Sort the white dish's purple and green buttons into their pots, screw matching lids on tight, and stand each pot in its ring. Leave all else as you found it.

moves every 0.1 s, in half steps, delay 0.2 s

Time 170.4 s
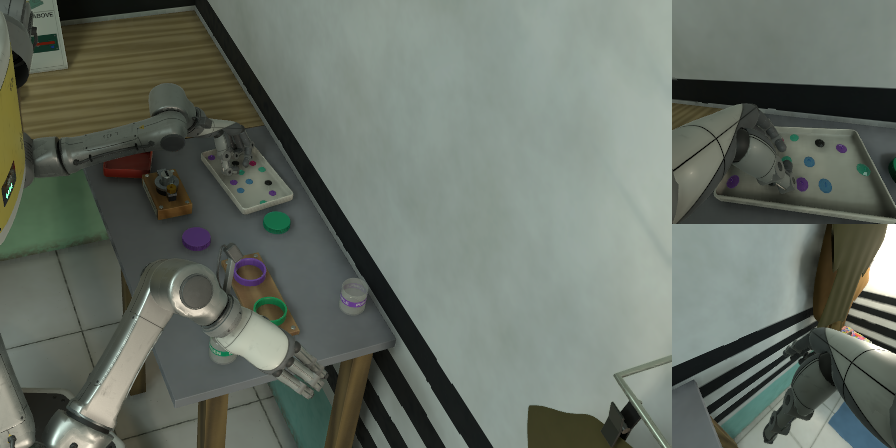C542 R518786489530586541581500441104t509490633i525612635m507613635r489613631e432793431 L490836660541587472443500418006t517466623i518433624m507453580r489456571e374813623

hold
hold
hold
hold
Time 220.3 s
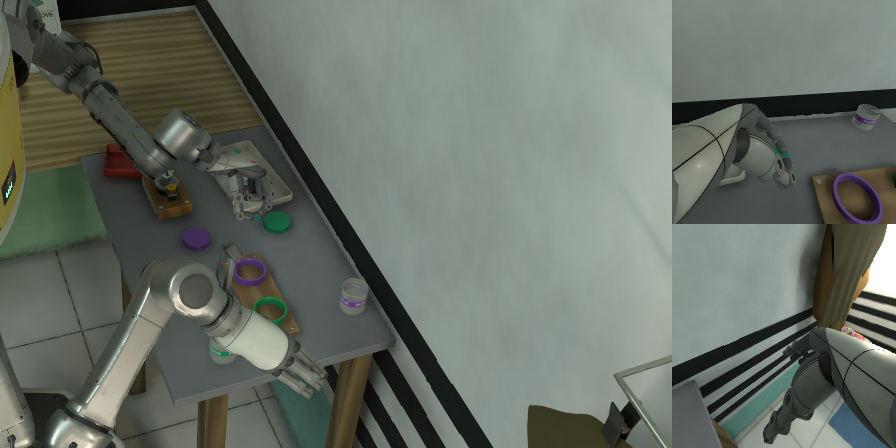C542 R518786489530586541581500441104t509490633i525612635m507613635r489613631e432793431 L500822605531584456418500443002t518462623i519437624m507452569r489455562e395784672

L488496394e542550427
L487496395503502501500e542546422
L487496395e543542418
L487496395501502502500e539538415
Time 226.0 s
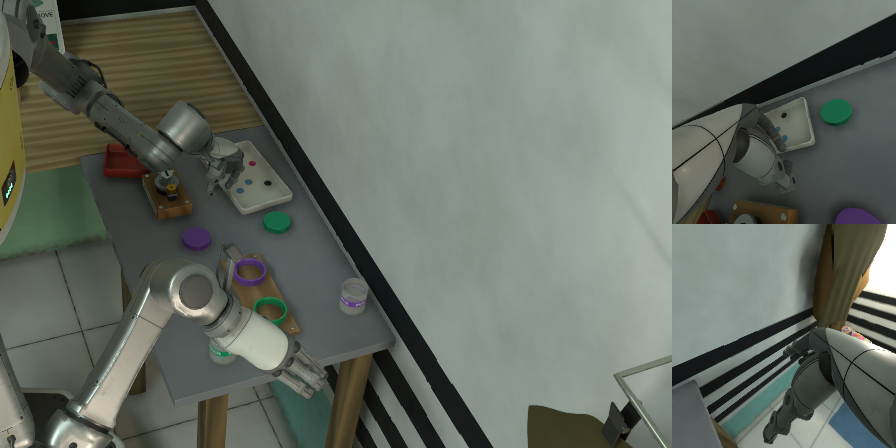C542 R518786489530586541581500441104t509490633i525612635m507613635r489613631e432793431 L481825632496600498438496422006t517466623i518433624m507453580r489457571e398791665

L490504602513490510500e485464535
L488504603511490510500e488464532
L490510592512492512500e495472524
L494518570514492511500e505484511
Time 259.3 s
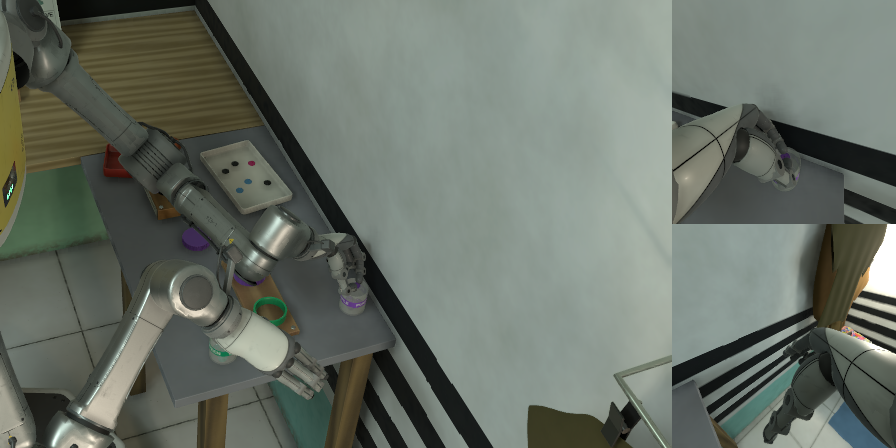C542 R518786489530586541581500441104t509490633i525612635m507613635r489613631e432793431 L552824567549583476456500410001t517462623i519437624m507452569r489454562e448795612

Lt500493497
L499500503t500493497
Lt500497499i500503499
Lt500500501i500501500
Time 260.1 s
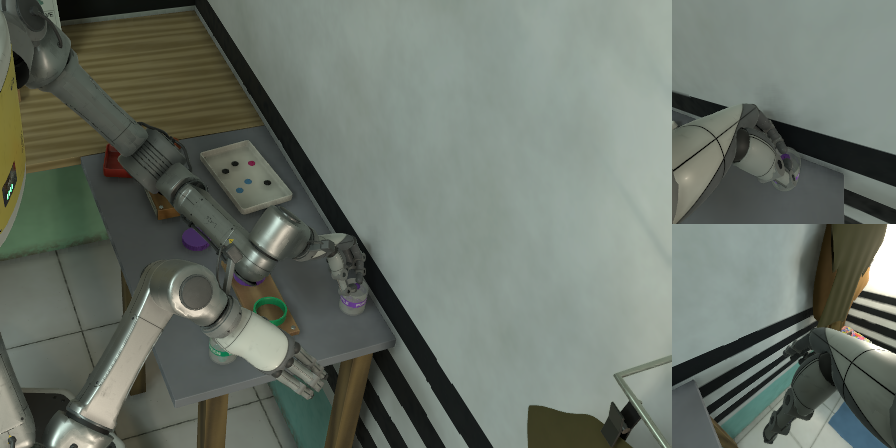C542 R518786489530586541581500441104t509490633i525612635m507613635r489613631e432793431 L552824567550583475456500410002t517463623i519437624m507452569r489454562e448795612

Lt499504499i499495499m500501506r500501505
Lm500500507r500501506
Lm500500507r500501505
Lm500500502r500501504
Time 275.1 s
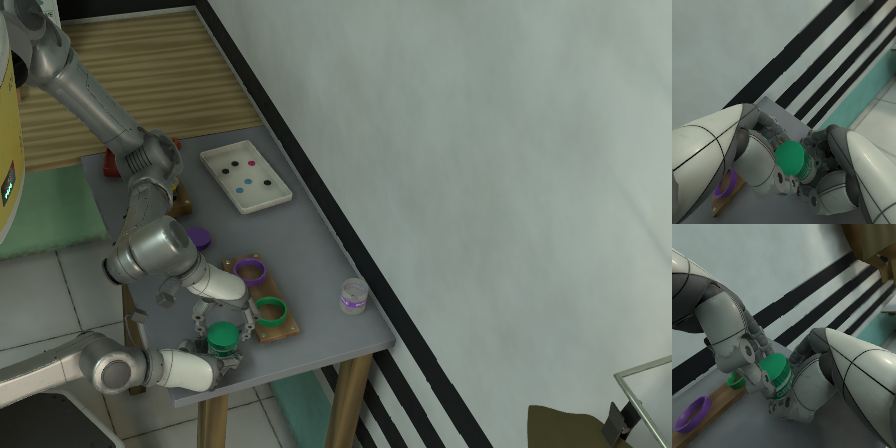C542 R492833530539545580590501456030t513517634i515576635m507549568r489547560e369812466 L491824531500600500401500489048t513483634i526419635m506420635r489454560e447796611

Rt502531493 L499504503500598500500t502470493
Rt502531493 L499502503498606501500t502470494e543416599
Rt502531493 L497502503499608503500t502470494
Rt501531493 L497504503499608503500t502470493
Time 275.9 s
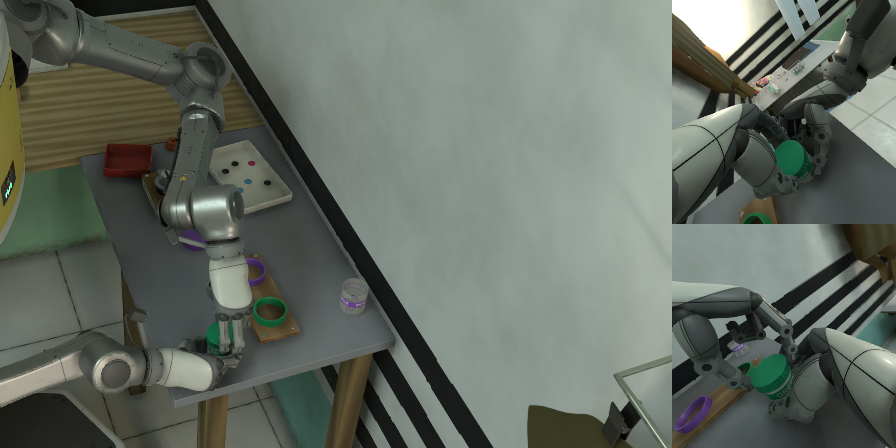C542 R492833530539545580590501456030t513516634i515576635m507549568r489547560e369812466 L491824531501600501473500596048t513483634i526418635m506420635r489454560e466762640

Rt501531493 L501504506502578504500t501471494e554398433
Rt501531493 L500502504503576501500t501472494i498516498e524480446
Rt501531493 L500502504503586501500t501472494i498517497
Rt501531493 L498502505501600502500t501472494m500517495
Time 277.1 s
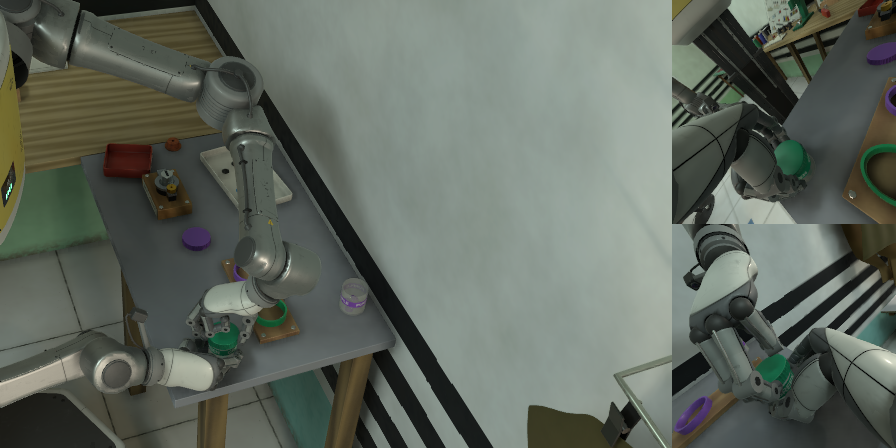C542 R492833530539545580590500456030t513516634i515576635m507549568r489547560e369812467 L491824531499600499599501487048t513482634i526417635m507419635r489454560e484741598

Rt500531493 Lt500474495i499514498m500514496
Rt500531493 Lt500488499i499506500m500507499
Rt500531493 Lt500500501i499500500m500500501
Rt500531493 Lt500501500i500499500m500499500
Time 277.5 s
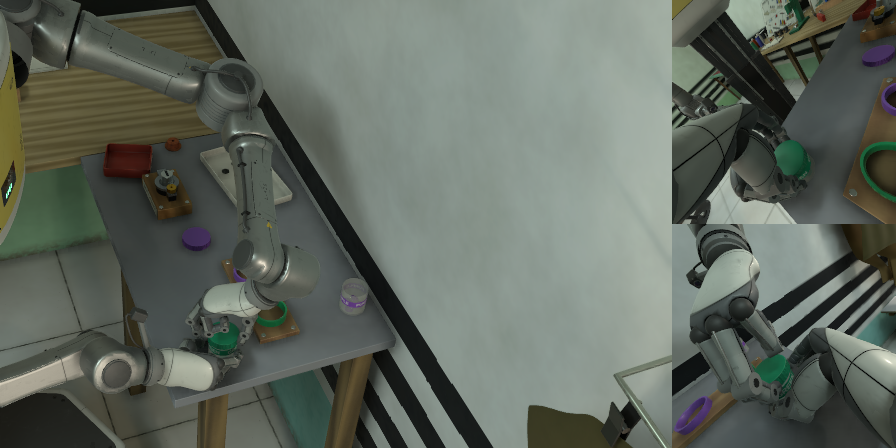C542 R492833530539545580590500456030t513516634i515576635m507549568r489547560e369812467 L491824531499600500599501485048t513483634i526418635m507419635r489454560e484741596

Rt500531493
Rt500531493 Li500499500m500500499
Rt500531493 Lt500501500i500498500m500499500
Rt500531493 Lt499505500i500495500m500494500r500501502
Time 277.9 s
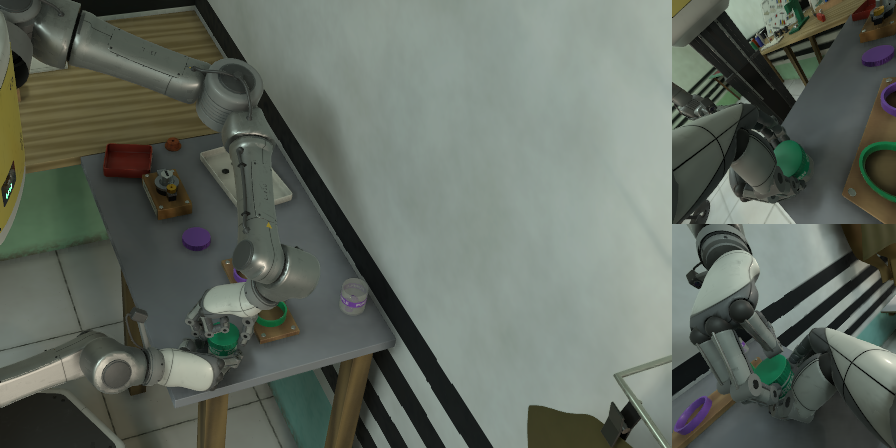C542 R492833530539545580590501456030t513516634i515576635m507549568r489547560e369812467 L491825531500600500599500485052t513485634i526416636m506417635r489454560e484741596

Rt499531493 Lt499506500i500494500m501492500r500502505
Rt499531493i505471491 Lt499503500i500496500m501493500r500501506
Rt499531493 Li500499500m501498500r500501506
Rt499531493 L498498501500482500500t500499500r500501506e502494510
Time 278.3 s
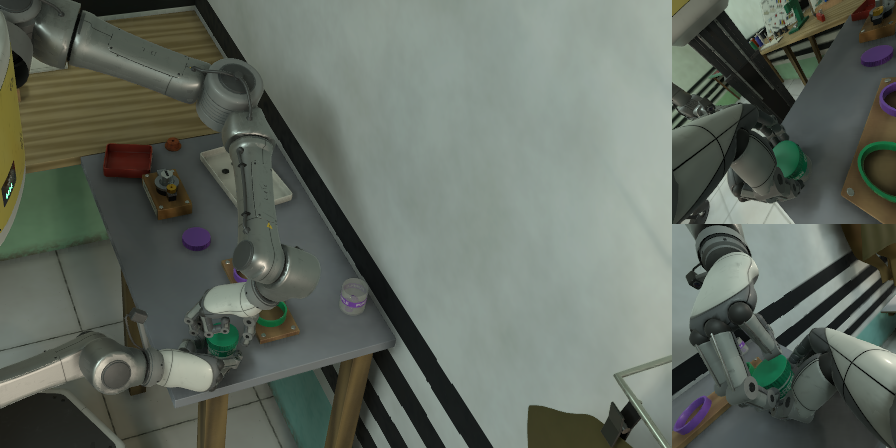C542 R492833530539545580590501456030t513516634i515576635m507549568r489547560e369812466 L491825532500600500599500485063t512489634i525410636m507410635r489455563e484741596

Rt499531493 L499496503500458500500
Rt499531493 L499496503500432500500r500501503
R499498503499500498500t499531493 L499498503499408498500e495502587
Rt499531493 L497498503497396499500
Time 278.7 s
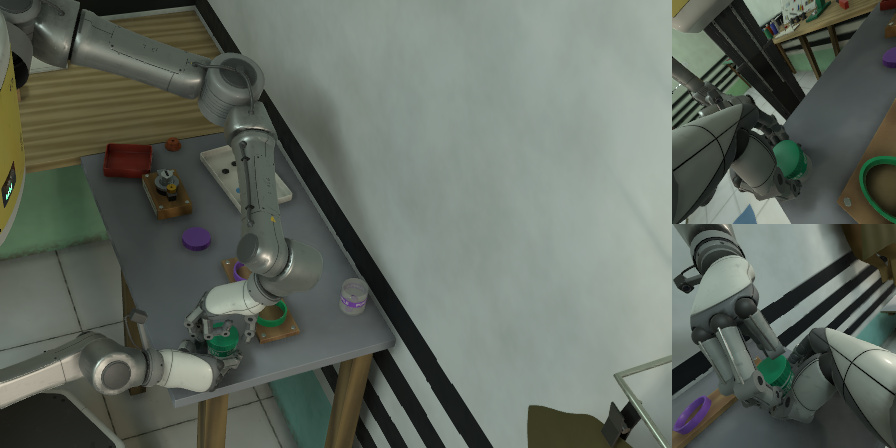C542 R492833530539545580590501456030t513516634i517576636m507549568r489547560e369812466 L492825531500600501600500507063t512489634i526410636m507409635r489456570e484741600

Rt499531493 L497496503497394499500e486492602
Rt499531493 L496498502498400501500m499500500
Rt499531493 L498500501497408499500
Rt499531493 L498500501497414499500
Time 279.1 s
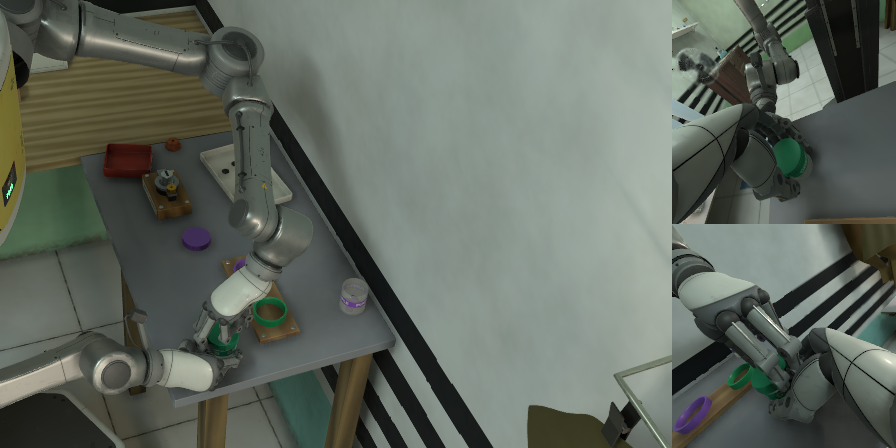C542 R492833530539545580590500456030t513516634i517576636m507549568r489547560e369812466 L492825532501600502567498574063t512489634i526410636m507410635r489457571e483740619

Rt499531493 L496498500496416500500e467536565
Rt499531493 L493498499496418500500e445596568
Rt499531493 L493498499497412499500
Rt499531493 L497498499499402498500
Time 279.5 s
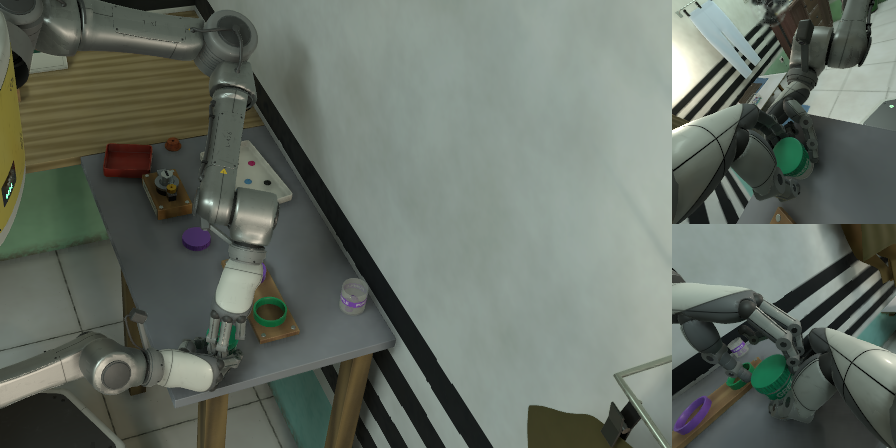C542 R492833530539545580590500456030t513516634i517576636m507549568r489547560e369812466 L492825532499600501509499600063t512489634i526410636m507410635r489457571e479739633

Rt499531493 L500500500498394496500
Rt499531493 L499500498498392496500
Rt499531493 L499498498501390497500
Rt499531493 L499500498501392497500
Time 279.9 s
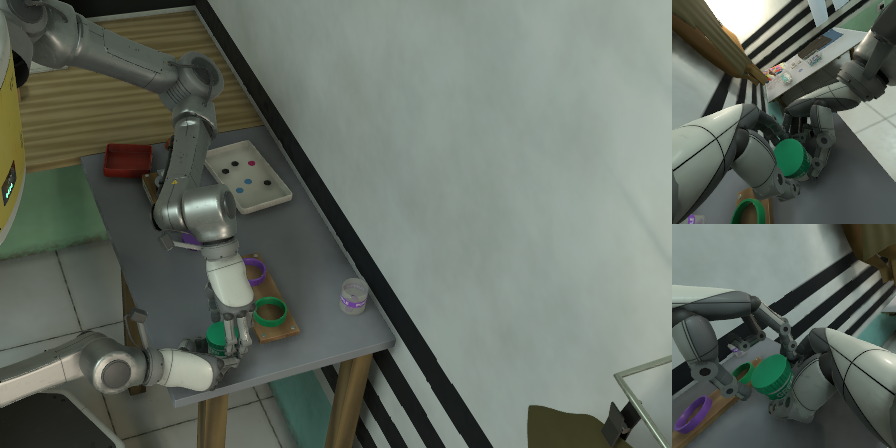C542 R492833530539545580590500456030t513516634i517576636m507549568r489547560e369812466 L491825532499600500440499580063t512489634i526410636m506410635r489457571e462768640

Rt499531493 L499500498503392497500e455582397
Rt499531493 L497500499504392498500e467562385
Rt499531493 L497498499503420497500e486532412
Rt499531493 L496498500503464497500
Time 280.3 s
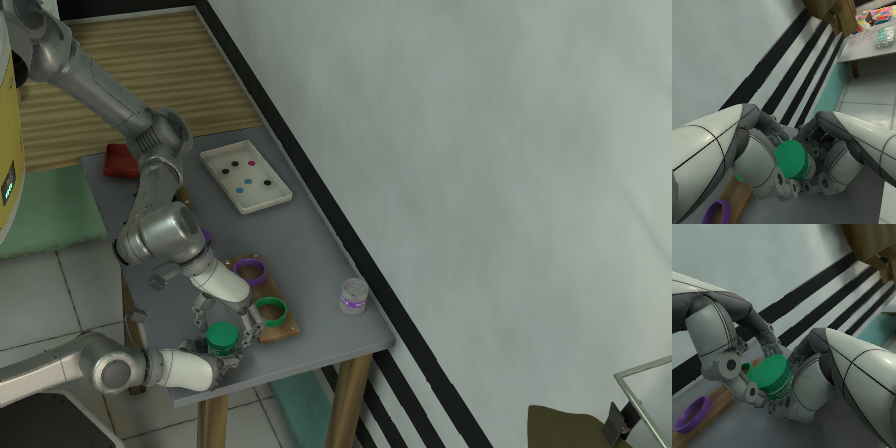C542 R492833530540545580590500456030t513516634i517576636m507549568r489547560e369812466 L492824532499600499401499511063t512489634i526410636m506410635r489457571e450790623

Rt499531493
Rt499531493
Rt499531493
Rt501541488i505462485 Lt501496500i500504500m500504500
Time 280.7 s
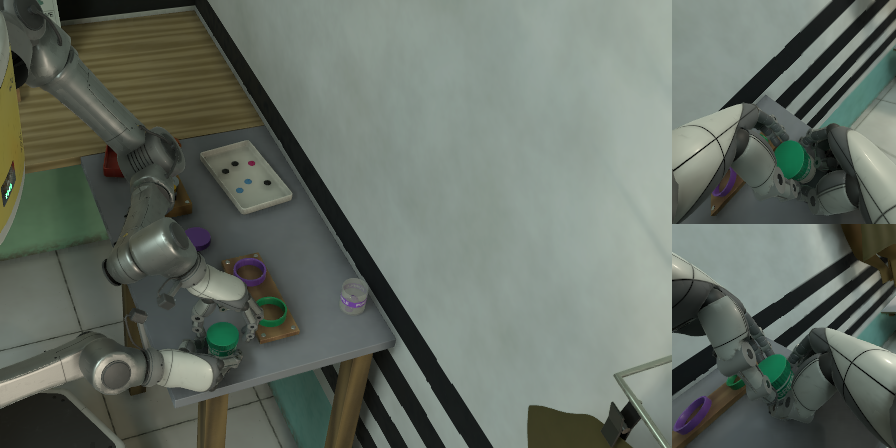C542 R492833530539545580590500456030t513516634i517576636m507549568r489547560e369812466 L492825532500600500401500485063t512489634i526410636m506410635r489457571e447795612

Rt502544486i506460483 Lt501495500i500505500m500505500
Rt502546485i505458482 Lt501495500i500505500
Rt502545485i503458481 Lt500501500i500505500m500505500
Rt502544485i505457481 Li500505500m500505500
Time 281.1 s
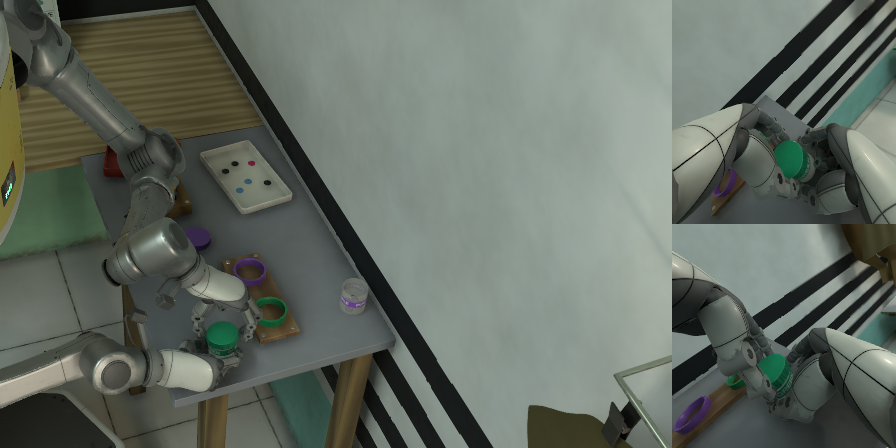C542 R492833530540545580590500456029t513517634i519576636m507549568r489547560e369812466 L491825532500600500401500485056t512487634i526414636m506414635r489457571e448795612

Rt502544485 Li500501500
Rt502544485 Lm500505500
Rt503544485 Li500499500
Rt503544485 Lt500497500i500502500m501500500
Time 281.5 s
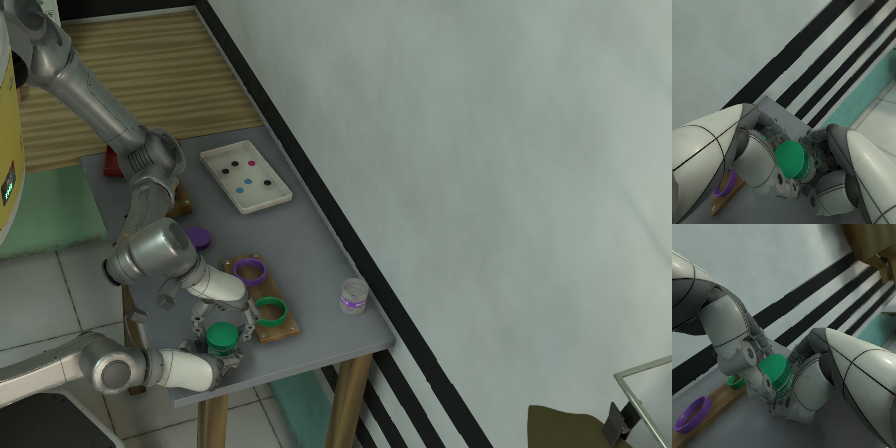C542 R492833530540545580590500456029t513517634i517576636m507549568r489547560e369812466 L492824532500600500401500485054t512488634i526417636m506418635r489457571e448795612

Rt503544485 Lt501480498i499510499m500507498r500499498
Rt503544485 Lt503465493i498518497m500515495r500500497
Rt503544485 Lt504457488i498522495m499520493r500500497
Rt503544486 L498498501500514500500t504459488i498522494r500500497
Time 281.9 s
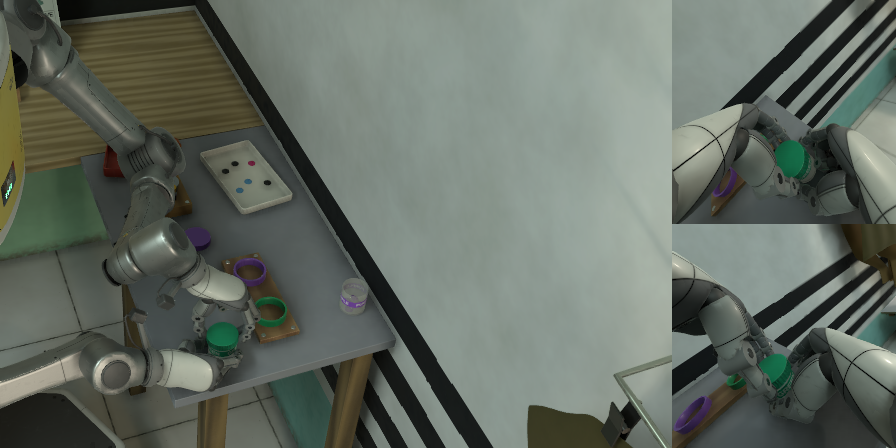C542 R492833530540545580590500456029t513518634i517577636m507549568r489547560e369812466 L492824532500600500401500486050t513485634i526418636m507420635r489456570e448795612

Rt503544486 L498498501500538500500t504457487i497525493m499522492r500500497
Rt503544486 L500498500500566500500t504458487r500500497e528460573
Rt503544485 L498500501499588503500t504458487r500500497
Rt503544485 L497500503499600503500t504457487m500521493r500499497e541422600
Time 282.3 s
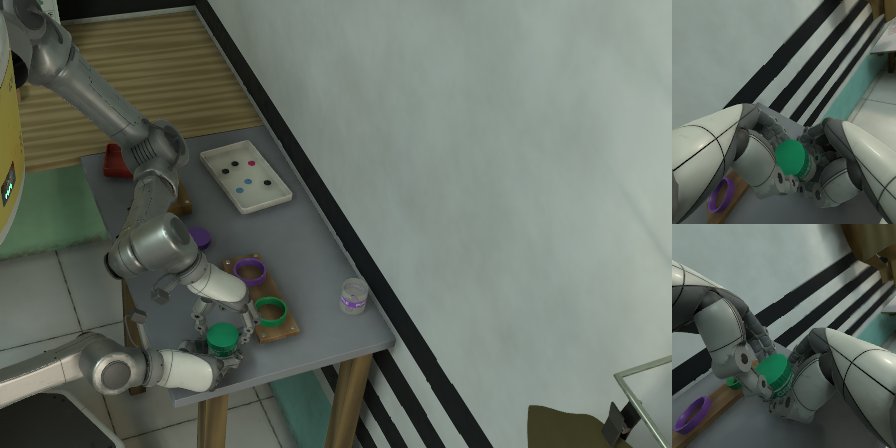C542 R492833530540545580590500456029t513518634i517577636m507549568r489547560e369812466 L492825531500600501400500505047t513483634i526418635m506421635r489456566e449793616

Rt503544485 L497500503498604501500t504458487r500499497
Rt503544485 L496500502498606501500t503458487
Rt503544485 L496500502499606503500t503458487r500499498e566376545
Rt503544485 L496500502497600503500t503458487
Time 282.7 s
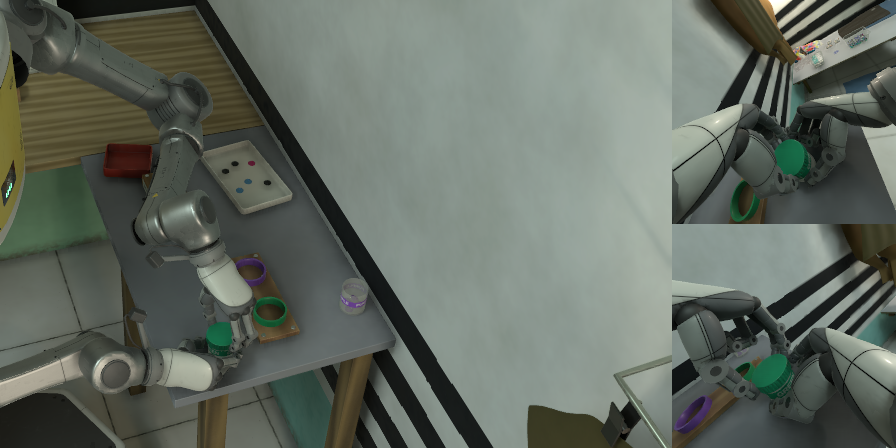C542 R492833530540545580590500456029t513517634i517576636m507549568r489547560e369812467 L492825532501600501430500572047t513483634i526418635m506421635r489456562e458777635

Rt503544486 L496500502498594505500t503458487r500499499
Rt503545486i506458482 L497500503500586504500t503458487r500498499
Rt503545485 L500502504501576502500t503458487
Rt503545485 L502502504501570502500t502458487e538428437
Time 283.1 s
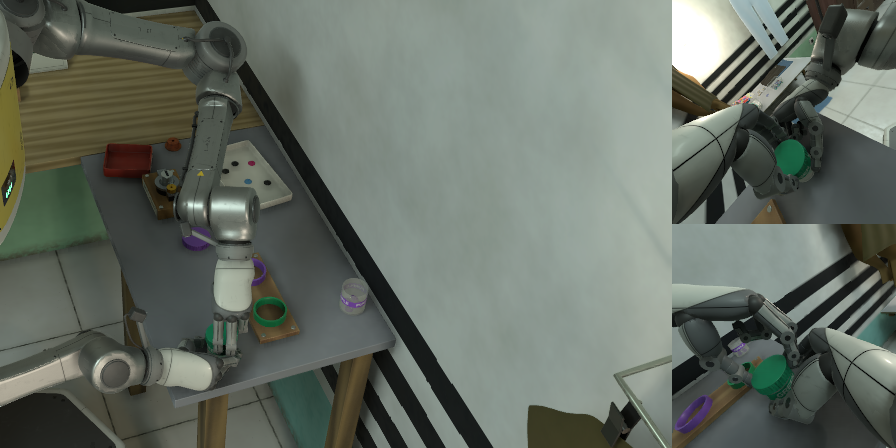C542 R492833531540545580590500456029t513517634i517576635m507549568r489547560e369812467 L491825531501600500497500600047t513483634i525418635m505421635r489454561e473749638

Rt503545485 L500500504503574501500t502458487i498526494e511514456
Rt503545485 L495500504503588501500t502459487m501522492
Rt503545485 L495502504501600502500t502459487
Rt503545485 L497502503503606503500t502459487
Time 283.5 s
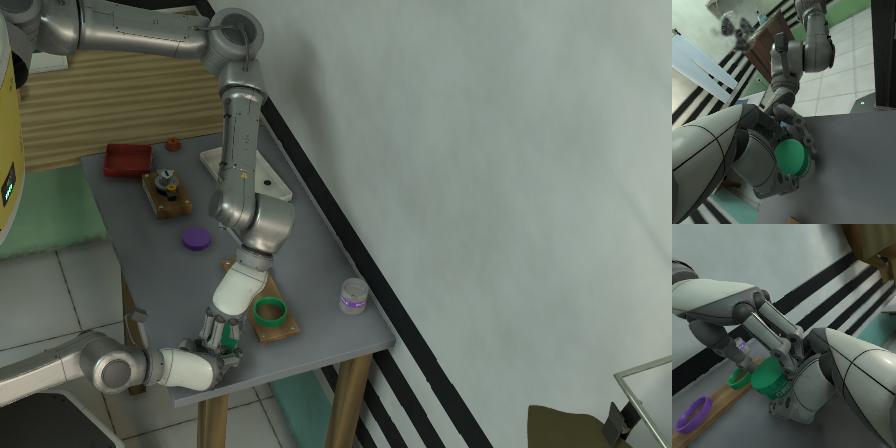C542 R492833531540545580590500456029t513517634i517576635m507549568r489547560e369812467 L492825531501600500551499586047t513482634i526417636m505421635r489453560e482734627

R497500493t503545486 L497502503503600503500t502459487e512512399
Rt503545486 L499502503503582501500t502459487i497526493
Rt504546485 L500502504504560498500t502459487
Rt504545485 L497500503504534498500t502459487
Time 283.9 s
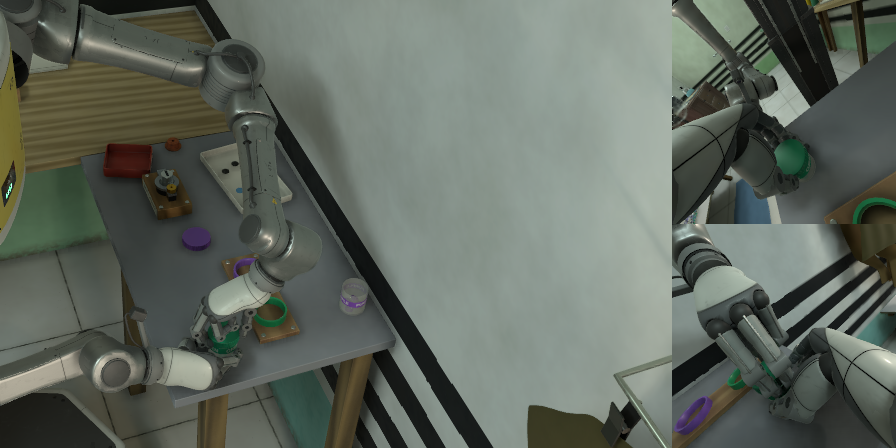C542 R492833530540545580589500455029t513517634i517576635m507549568r489547560e369812468 L491825531500600498595501530047t513483634i526418636m506421635r489453560e484740610

Rt504545485 L498500505t501459487
Rt503545485 Lt501459487
Rt503545485 Lt501459487
Rt501531493i504471491 Lt500472494i498517497m500514496
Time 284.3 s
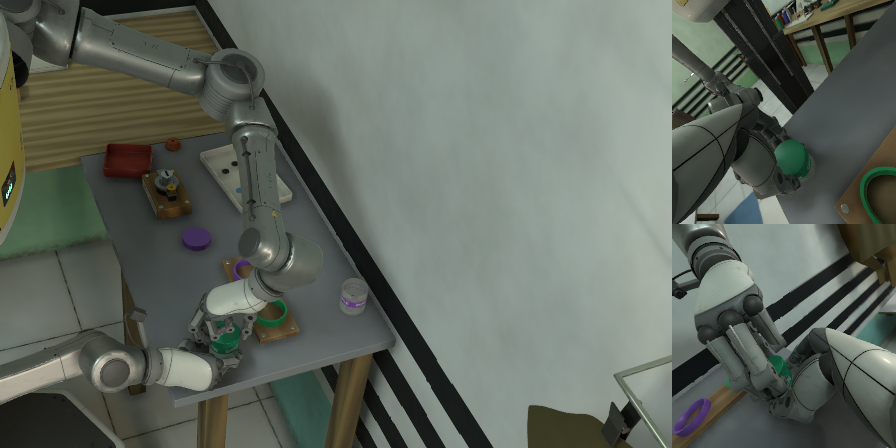C542 R492833530541545579589500454029t513517634i516576635m507549568r489547560e368812469 L492825531500600499599500511047t513483634i526418636m506421635r489453560e484740602

Rt500507499i501493499 Lt500493499i500504499m500504499
Rt500499500i500501500 Lt500501500i500499500m501500500
Lm501499500
Ri500501500 Li500499500
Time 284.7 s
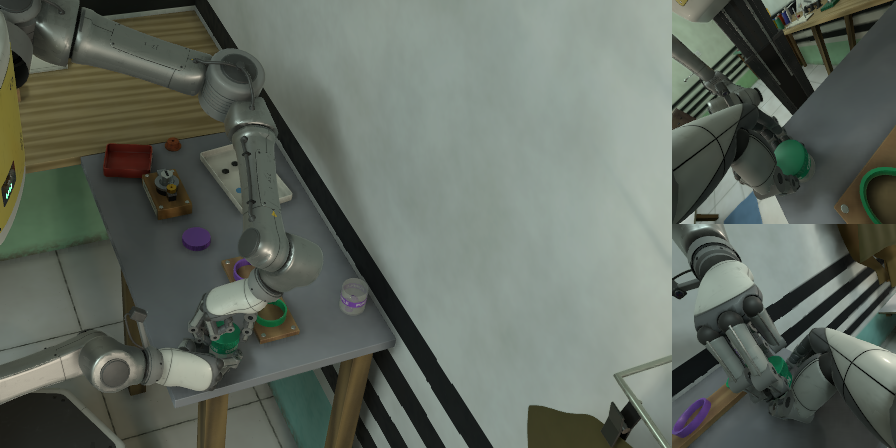C542 R492833530541545579589500454031t513515634i516576635m507549568r489547560e368812469 L491825531500600500599500511049t513484634i526417636m506420635r489453560e484740602

Rt500501500 Lt500499500m500499500
Rt500498500i501503500 Lt500502500i500497500m500497500
Rt499497500i500508500m500499505r500498504 Lt499505500i500493500m500492500r500502504
Rt499496499i500511500m500499506r500499506 Lt499507500i499491500m500489500r500503507
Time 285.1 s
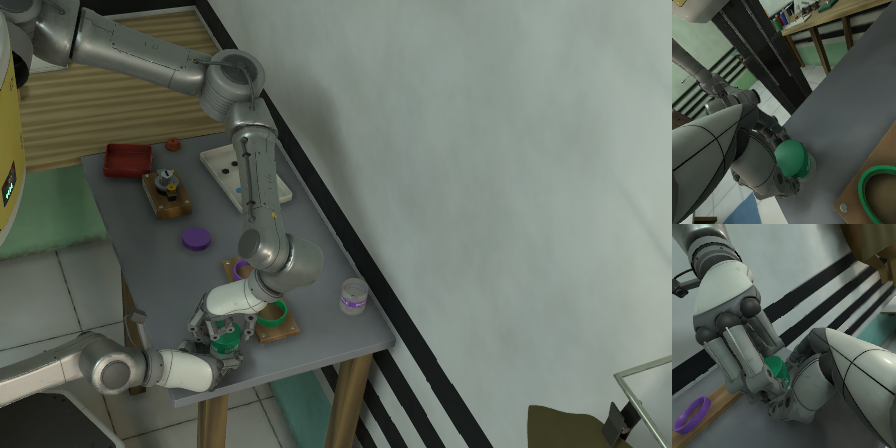C542 R492833530540545580590500455033t513514634i516578635m507549568r489547560e369812467 L492825532500600500600500510053t513486634i526415636m506418635r489453560e484740602

Rt499495500i500511500m500500506r500499506 Lt499507500i499491500m500489500r500503507
Rm499500506r501499506 Lt499504500i500495500m500494500r500501506
Rt500499500m499500506r501499505 Lt500501500i500499500r500501504
R497492499m500499505r500499504 L497494503r500500503
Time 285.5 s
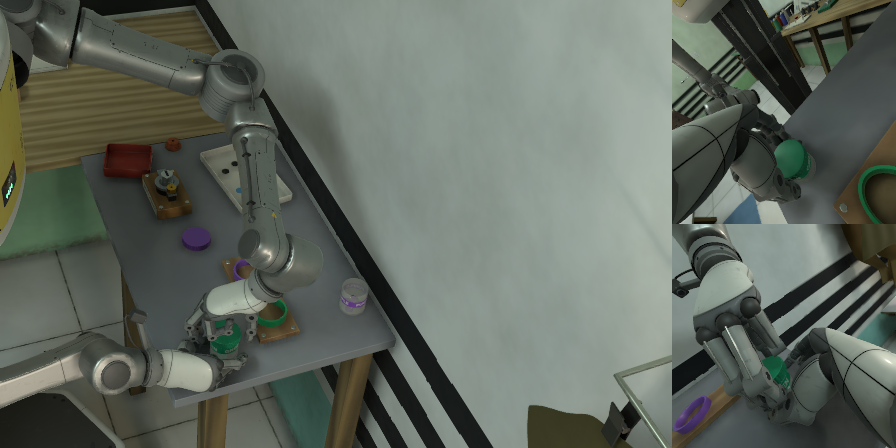C542 R492833530540545580590500456044t512509634i516590636m507548574r489545566e369812466 L492825532500600500600500510071t511493634i525405636m506406635r489456567e484740602

R494470492r500499502 L497476508r500500502
R491444484500502500500m500500501e507494460 L494464520500494500500
R489422481498504501500e510494458 L486470548500478500500e500474570
R498410486496506502500e523500473 L477484573500460500500e491478609
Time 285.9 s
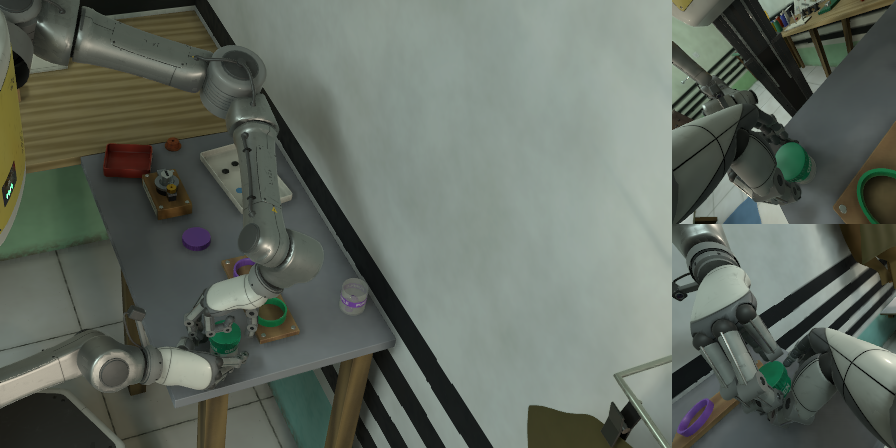C542 R491829528540545580590500455044t512509634i516592635m507547580r489544571e369812465 L491822533500600500599500510072t511493634i526405636m506405635r489456571e485739603

R528412505495508502500e558512499 L474498590500438500500m501497501e473486638
R558428527495508504500t501506501e592522525 L471512593500422500500e456490650
R575462548495508504500t500502500e607522545 L473510593498414501500e443484649
R583486555497510503500e622514534 L473508593498414501500e432480643
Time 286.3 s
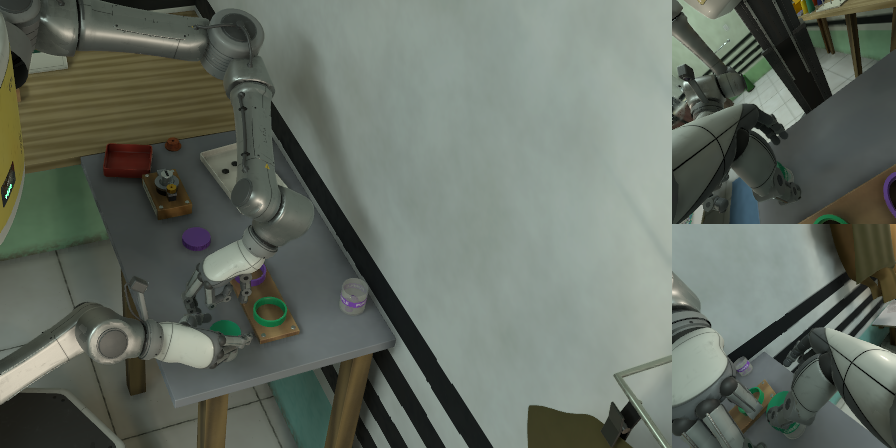C542 R495812527543548576587500451045t512508634i517592635m507547580r489543571e374812459 L487819548501600501589499545072t511493634i525405636m507405635r489456571e482734625

R586492556497510503500e631504521 L474508590500414500500e422476632
R586494556495508502500t500499500e632494518 L473508588500414500500e415476620
R586496556495508502500e635482515 L471508589498416501500e401490613
R584498557495510502500e631474519 L471506589497416499500e380518609
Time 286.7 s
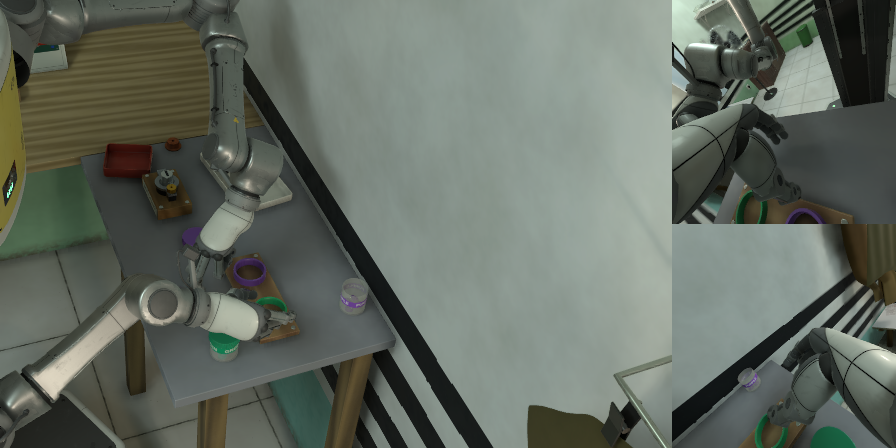C542 R514809539546552572584501445044t512510634i517592635m507547580r489543571e400815466 L482821568500600501543499590072t511493634i525405636m507405636r489456571e469729656

R583500555495510504500e628464523 L470506587497416499500e355548603
R581506554495508504500e620458526 L470508587499416498500
R574528550495508502500e603458527 L473512588502414499500
R562546543495508502500e572468536 L476516580502420499500
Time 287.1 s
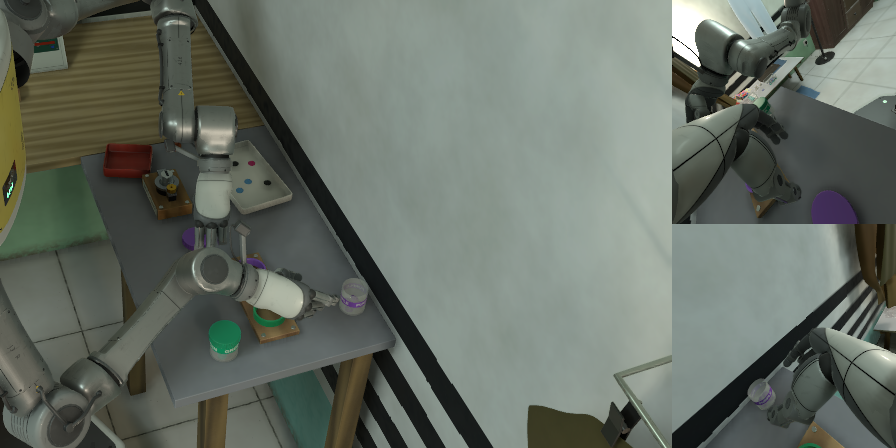C542 R533809552550555567580501440045t512509634i517592635m507547580r489543571e428810471 L476823588499600500481500598072t511493634i525405636m507405636r489456571e443732680

R538556527495508504500e534484542 L483524560501440497500
R515556515495508504500e509496535 L487528541501462497500
R502534504e500500520 L494518520501482497500
hold
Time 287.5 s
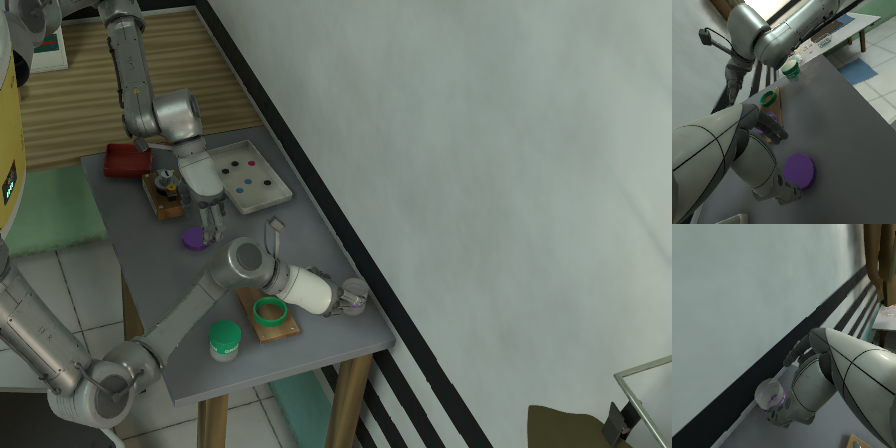C542 R545820560552559561576500435045t512509634i517592635m507547580r489543571e444803478 L472826603499600499435500576072t511493634i525405636m507405636r489456571e413743691

hold
L499500498
hold
hold
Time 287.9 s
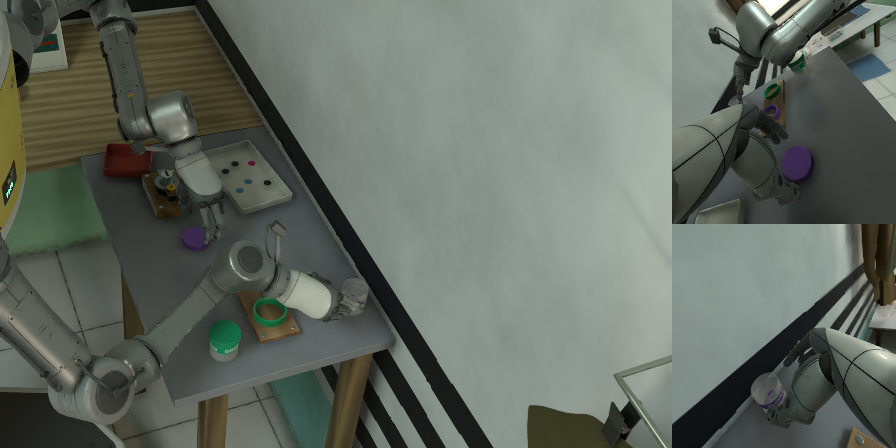C542 R545823560553560560575500434045t512509634i517592635m507547580r489543571e444803480 L472828605500600500431500573072t511493634i525405636m507405636r489456571e409746691

L498498496
R497498499 L499500494
hold
hold
R511512510t500499500i500499500 L497514497
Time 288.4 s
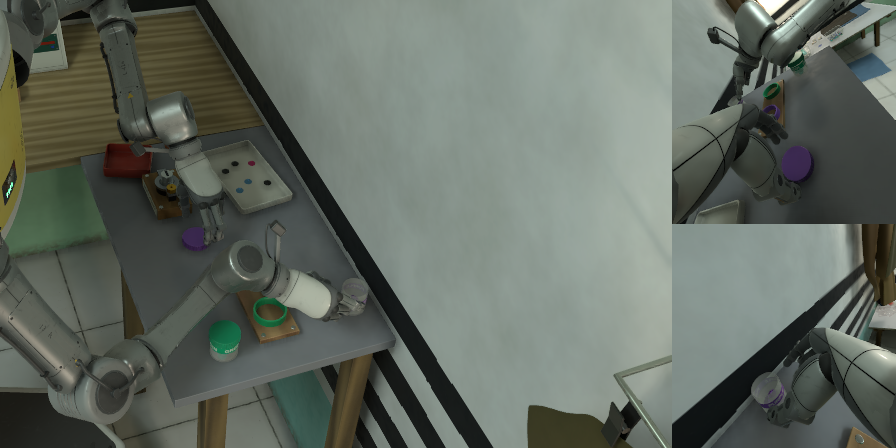C542 R545823560553560560575500434045t512509634i517592635m507547580r489543571e443803480 L472828604500600500431500573072t511493634i525405636m507405636r489456571e409747691

R523528523t501502500i500498500 L497528497
R524534525i500496500 L498530496
R518532521t500512499i500488499m500500498r500500498 L499522498
R512528512t500501500i500499500m500500501r500500501 L497510497
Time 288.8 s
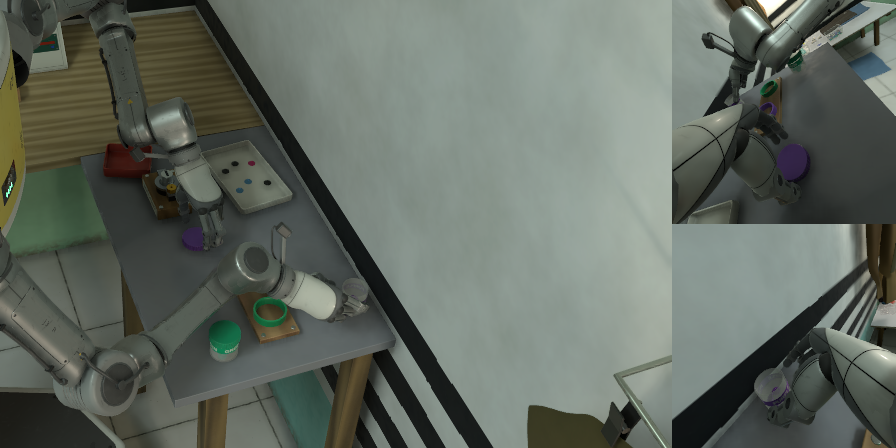C542 R548827564553560560575500434043t512509634i517591635m507547580r489543571e445802484 L472833604500600500431500573072t511493634i525405636m507405636r489456571e409749690

R505520507t500499500i500503500m500500501r500500501
R503510501m500500501r500500501
Rt500499500
hold
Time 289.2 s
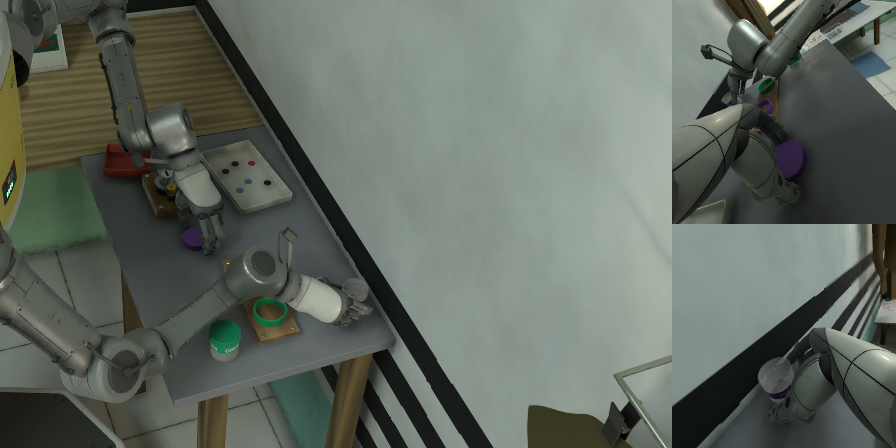C542 R551832567553560560575500434039t512512634i516588635m506547581r489543572e446801489 L471835604500600500431500573072t511493634i525405636m507405636r489456571e408752689

hold
hold
hold
hold
